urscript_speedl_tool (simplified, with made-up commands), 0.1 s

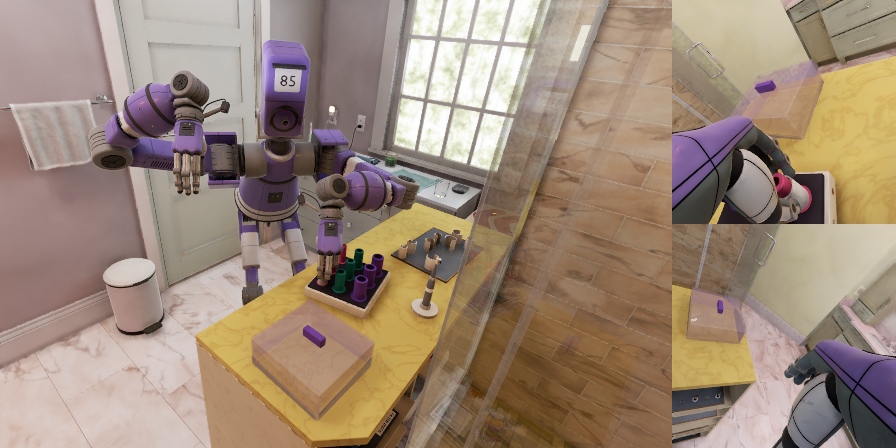R -314 332 807, 0 100 0, 17 0 -99, 96, tips 15 -12 123, 21 106 124, 4 106 125, -13 107 122. L 11 547 764, 0 100 0, -8 0 100, 21, tips 14 -28 124, 24 -64 125, 5 -64 125, -10 -43 56. Base. Camera 621, 4 47 88, 100 -8 0

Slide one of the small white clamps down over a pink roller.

right: speedl(in_tool([0.000, 0.000, 0.000, 0.00, 0.00, 0.00]), a=5)
right: rq_move(0)
right: set_thumb([0.000, 0.000, 0.000])
right: set_index([0.000, 0.000, 0.000])
right: set_middle([0.000, 0.000, 0.000])
right: set_ring([0.000, 0.000, 0.000])
left: speedl(in_tool([0.000, 0.000, -0.019, 0.00, 0.00, 0.00]), a=5)
left: rq_move(190)
left: set_thumb([-0.001, 0.023, 0.001])
left: set_index([0.000, -0.014, 0.002])
left: set_middle([0.000, 0.000, 0.000])
left: set_ring([0.000, 0.000, 0.000])
set_base([0.000, 0.000, 0.00])
